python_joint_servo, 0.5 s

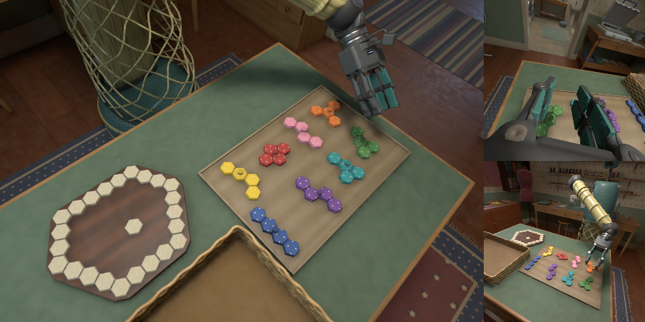R joints 105 7 50 70 51 58 105, 1064 -16 156, 82 -27 -50, -31 -95 1, 40. Torso joints 606. Camera 1124 -614 676, -31 43 -85, 74 67 7
arm.servo_j([1.839, 0.129, 0.874, 1.217, 0.894, 1.009, 1.829])
arm.gripper.move(0.040)
torso.move(0.606)

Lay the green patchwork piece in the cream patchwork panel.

arm.servo_j([1.787, 0.112, 0.867, 1.155, 0.870, 0.977, 1.840])
arm.gripper.move(0.039)
